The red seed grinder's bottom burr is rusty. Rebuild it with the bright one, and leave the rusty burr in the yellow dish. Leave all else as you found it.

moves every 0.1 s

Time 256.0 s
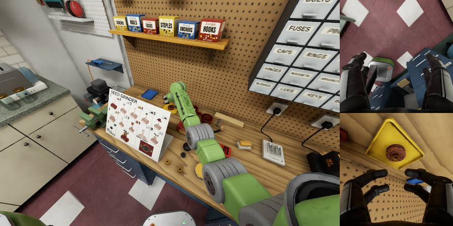C545 R501640428484580558404500472032t518476630i518524630m482524630r482476630e530600317 L331635247500600500474500597126t518574647i518426647m482426647r482574647e404597240 E494544

hold
hold
R502500498
hold
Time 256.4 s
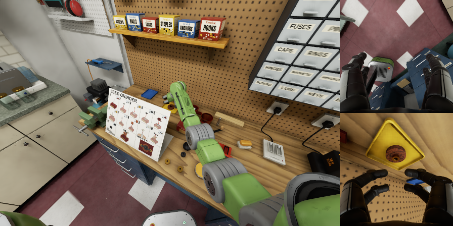C545 R501640428484580558404500472032t518476630i518524630m482524630r482476630e530599318 L331635247500600500474500597126t518574647i518426647m482426647r482574647e404596240 E494544

R501500499
R501507497
R502515494
R502518496 L501499499
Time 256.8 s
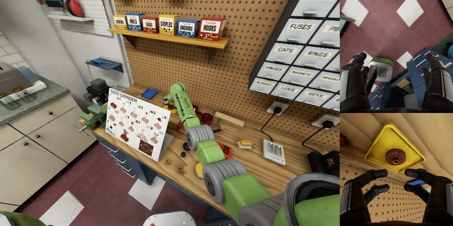C545 R501643427484580558404500472032t518476630i518524630m482524630r482476630e531601317 L331635247500600500474500597126t518574647i518426647m482426647r482574647e404596240 E494544

R501513500
R501508502
R501504501500500501500
R501501500
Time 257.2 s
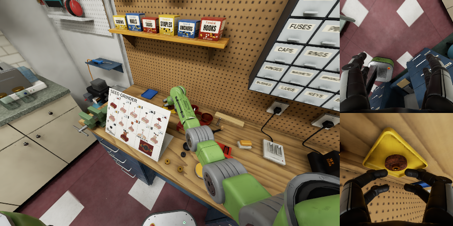C545 R501648428483580558404500472032t518476630i518524630m482524630r482476630e531602317 L331635248500600500474500597126t518574647i518426647m482426647r482574647e404596240 E494544

hold
hold
hold
hold
R500505502
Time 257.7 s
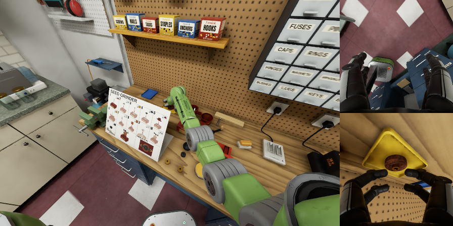C545 R501648428483580558404500472032t518476630i518524630m482524630r482476630e531602317 L331635248500600500474500597126t518574647i518426647m482426647r482574647e404596240 E494544

R498510506501500500500
R498511508
R499509506
R500504503
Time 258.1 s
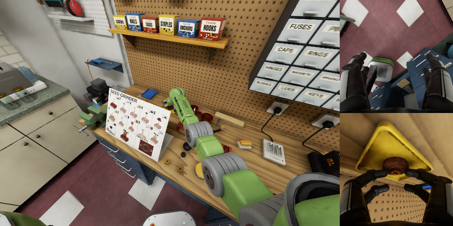C545 R500652432483580558404500472032t518476630i518524630m482524630r482476630e530598320 L331635247500600500474500597126t518574647i518426647m482426647r482574647e404596240 E494544

hold
hold
Rt500503500i500498500m500497500r500503500
Rt500505500i500496500m500495500r500505500
hold
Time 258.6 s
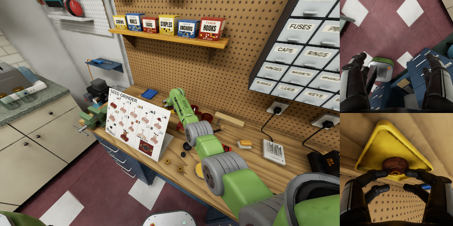C545 R500653432483580558404500472028t518479630i518523630m482521630r482478630e530598320 L331635248500600500474500597126t518574647i518426647m482426647r482574647e404596240 E494544

Rt500503500i500496500m500495500r500505500
Rt500502500i500496500m500495500r500505500
Rt500502500i500496500m500495500r500505500
Rt500503500i500496500m500495500r500505500
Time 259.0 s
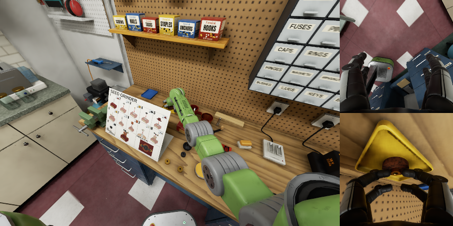C545 R500653432483580558404500472019t518482630i518518630m482515630r482484630e530598320 L331635248500600500474500597126t518574647i518426647m482426647r482574647e404596240 E494544

Rt500503500i500496500m500495500r500505500
Rt500503500i500496500m500495500r500505500
Rt500498500i500501500m500495500r500505500
Rt500498500m500495500r500505500
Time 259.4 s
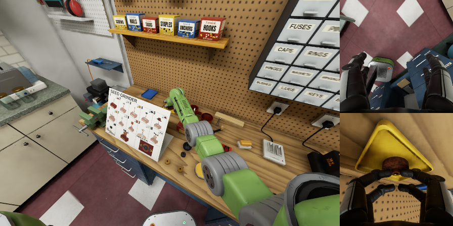C545 R500652432483579558404500472015t518484630i518515630m482510631r482490630e530598320 L331635248500600500474500597126t518574647i518426647m482426647r482574647e404596240 E494544

Rm500495500r500505500
Rt500501500i500499500m500499500r500501500
Rt500504499i500495499m500497498r500503498
hold
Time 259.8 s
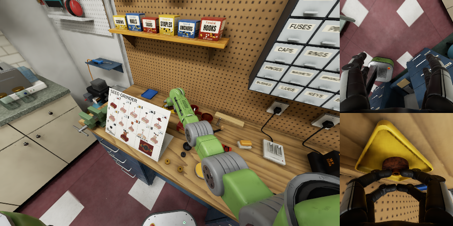C545 R500653432483580558404500472014t518485630i518515630m482507630r482493630e530598320 L331635248500600500474500597126t518574647i518426647m482426647r482574647e404596240 E494544

Rt500504499i500496499m500497498r500503498
Rm500497498
Ri500495498
Rr500503499
R501498499
R501490499m500496498r500504498
R501478498
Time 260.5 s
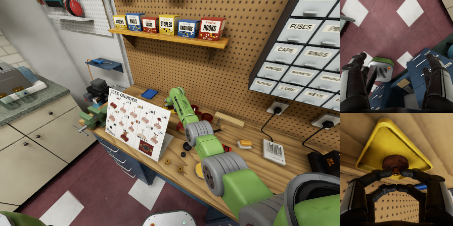C545 R500650432483579558404500472014t518485630i518515631m482506630r482494630e530598320 L331635247500600500474500597126t518574647i518426647m482426647r482574647e404596240 E494544

R503465494i500494497
R507458488500499500500t500504498
R512454481500498500500i500493497m500495498r500505498
R517456474500497500500t500505498i500492496m500494497r500506497
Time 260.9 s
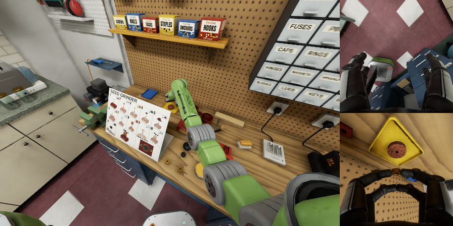C545 R502635428483579559404500471014t518485630i518515631m482506630r482494630e531599317 L331635247500600500474500597126t518574647i518426647m482426647r482574647e404596240 E494544

R520459468499497500500i500491496
R522462465499496500500t500506497i500491495m500493496r500507496
R523465463499496500500
R524468461499496500500
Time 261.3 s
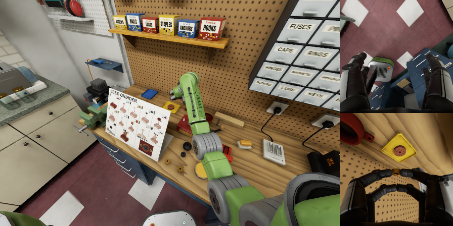C545 R511618412479579558406500466013t518485631i518514630m482506630r482494630e537603309 L331635248500600500474500597126t518574647i518426647m482426647r482574647e404596240 E494544

R524470459499496500500
R525472459499495500500
R526474458499495500500
R526475457499496500500
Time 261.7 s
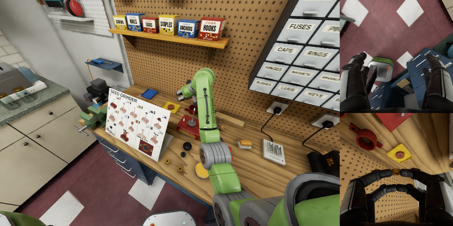C545 R521606395476579557408501460013t518485631i518514630m482506630r482494630e542605300 L331635248500600500474500597126t518574647i518426647m482426647r482574647e404596240 E494544

R527478456499497500500
R526483457499497500500
R523491462
R518499470498498500500
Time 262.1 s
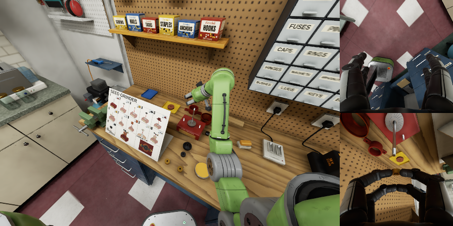C545 R531600379474578557409501458013t518485631i518514630m482506630r482494630e548606290 L331635248500600500474500597126t518574647i518426647m482426647r482574647e404596241 E494544

R512507482
R506511492499499500500
R503509498
R502505499
